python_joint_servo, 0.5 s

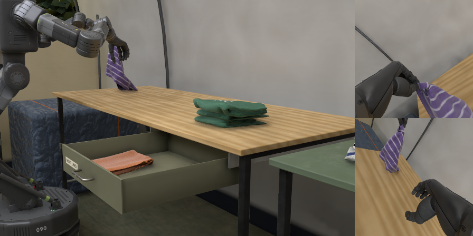R joints 52 49 -49 120 50 -68 29, 478 -144 989, 15 8 -99, 85 50 17, 50, tips 15 14 124, 21 79 125, 4 80 125, -13 80 121, -28 82 109. L joints 66 44 -57 113 22 -69 57, 591 170 1098, 53 -4 -85, -84 7 -53, 0, tips 15 -39 125, 22 -51 126, 4 -45 125, -13 -47 122, -28 -49 109. Torso joints 321. Base. Camera -432 -2130 1062, 53 83 -18, 84 -54 0
right.servo_j([0.913, 0.857, -0.862, 2.090, 0.875, -1.181, 0.508])
right.gripper.move(0.050)
right.move_thumb(0.015, 0.014, 0.124)
right.move_index(0.021, 0.079, 0.125)
right.move_middle(0.004, 0.080, 0.125)
right.move_ring(-0.013, 0.080, 0.121)
right.move_little(-0.028, 0.082, 0.109)
left.servo_j([1.158, 0.776, -0.991, 1.964, 0.390, -1.197, 0.989])
left.gripper.move(0.000)
left.move_thumb(0.015, -0.039, 0.125)
left.move_index(0.022, -0.051, 0.126)
left.move_middle(0.004, -0.045, 0.125)
left.move_ring(-0.013, -0.047, 0.122)
left.move_little(-0.028, -0.049, 0.109)
torso.move(0.321)
base.move(0.000, 0.000, 0.000)

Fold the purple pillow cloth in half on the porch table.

right.servo_j([0.914, 0.857, -0.861, 2.091, 0.876, -1.183, 0.508])
right.move_middle(0.004, 0.079, 0.125)
left.servo_j([1.235, 0.761, -0.929, 1.989, 0.421, -1.176, 0.941])
left.move_thumb(0.022, -0.083, 0.098)
left.move_index(0.018, -0.024, 0.112)
left.move_middle(0.006, -0.035, 0.118)
